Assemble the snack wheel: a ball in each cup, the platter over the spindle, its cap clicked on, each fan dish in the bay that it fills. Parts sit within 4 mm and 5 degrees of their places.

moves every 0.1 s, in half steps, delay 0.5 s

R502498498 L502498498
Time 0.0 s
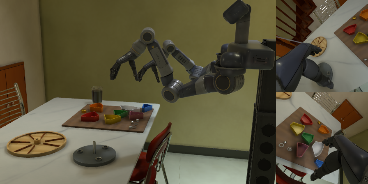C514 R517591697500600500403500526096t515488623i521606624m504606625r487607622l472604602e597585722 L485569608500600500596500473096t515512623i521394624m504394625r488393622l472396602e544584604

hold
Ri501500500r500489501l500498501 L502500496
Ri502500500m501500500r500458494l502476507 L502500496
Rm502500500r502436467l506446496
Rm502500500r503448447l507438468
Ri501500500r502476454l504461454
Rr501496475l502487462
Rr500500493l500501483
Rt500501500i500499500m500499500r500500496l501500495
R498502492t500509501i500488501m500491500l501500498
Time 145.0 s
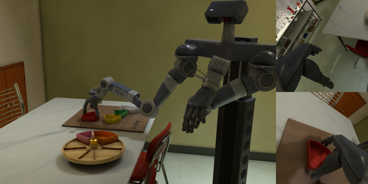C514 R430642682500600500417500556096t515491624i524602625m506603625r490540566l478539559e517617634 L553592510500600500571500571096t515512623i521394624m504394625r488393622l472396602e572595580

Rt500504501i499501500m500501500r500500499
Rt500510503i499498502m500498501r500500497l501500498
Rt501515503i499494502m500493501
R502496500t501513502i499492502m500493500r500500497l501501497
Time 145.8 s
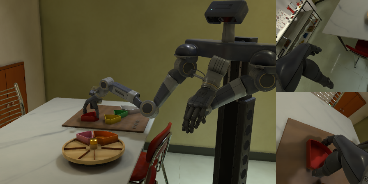C514 R430642682500600500418500557085t515498625i524598626m506598626r490540564l479539558e517617634 L553592510500600500571500571096t515512623i521394624m504394625r488393622l472396602e572595580

R502460500
R502466500r500501497l500501498
R504476500
R504486502
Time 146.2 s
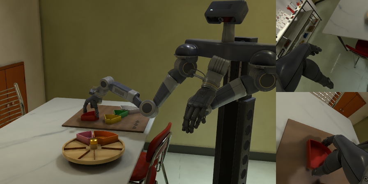C514 R430639682500600500418500557083t515498625i523597626m506597626r490540561l479540556e516616634 L553592510500600500571500571096t515512623i521394624m504394625r488393622l472396602e572595580

Rr500501498l500501498
hold
hold
R498488488500498500500r499502499
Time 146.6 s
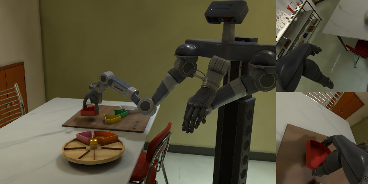C514 R430632682500600500417500557083t515498625i524597626m506597626r490541558l478541553e513614634 L553592510500600500571500571096t515512623i521394624m504394625r488393622l472396602e572595580

R494476474500494500500
R489462452500486500500
R485454430500480500500e488478472
R478462412500476500500
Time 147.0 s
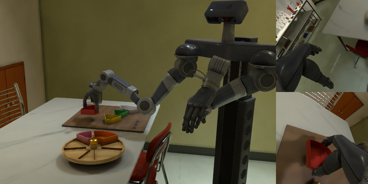C514 R430631682500600500418500557083t515498625i524597626m506597626r490542556l478542551e513614634 L553592510500600500571500571096t515512623i521394624m504394625r488393622l472396602e572595580

R478478400500472500500
R480490396500472500500
R484496394500472500500
R488498394500470502500
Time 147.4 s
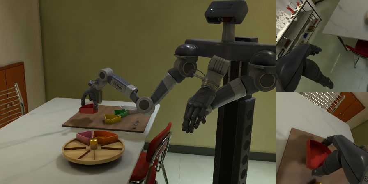C514 R428625674500600500413500550083t515498625i524597626m506597626r489543555l478542551e511611630 L553592510500600499571500571096t515512623i521394624m504394625r488393622l472396602e572595580

R490498396498470502500
R494498396498472500500
R498496396500472500500
R502498396500470500500
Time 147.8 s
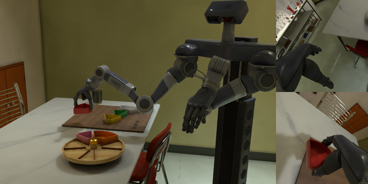C514 R422621652500600500405500531083t515498625i524597626m507597626r489543555l478542551e511609624 L553593510500600500571500571096t515512623i521394624m504394625r488393622l472396602e572595580

R506498398500470500500
R508496398498472502500
R512498398498472502500
R516498398500470500500
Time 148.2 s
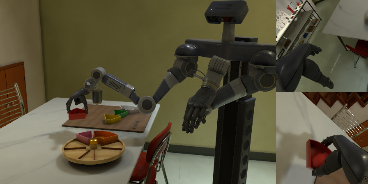C514 R419621628500600500400500509083t515498625i524597626m507597626r489543555l478542551e513607618 L553592510500600499571500571096t515512623i521394624m504394625r488393622l472396602e572595580

R520498396500470500500
R522496396500472500500
R526498398500472500500
R530496399498470500500
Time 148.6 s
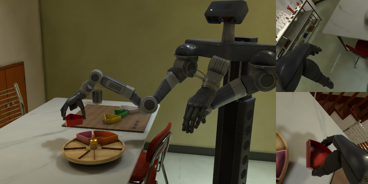C514 R420621605500600500401500486083t515498625i524597626m507597626r489543555l478542551e514606613 L553592510500600499571500571096t515512623i521394624m504394625r488393622l472396602e572595580

R534498399498470500500e509482470
R534504403498474502500e511484470
R535510413500476502500
R529522433500480500500
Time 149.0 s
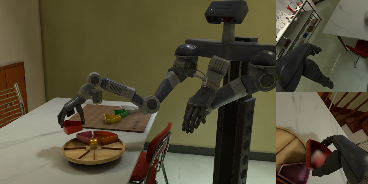C514 R424622582500600501407500464083t515498625i524597626m507597626r489543555l478542551e516603608 L553592510500600499571500571096t515512623i521394624m504394625r488393622l472396602e572595580

R521530454498486500500
R514528476
R506518492500498500500
R502506500
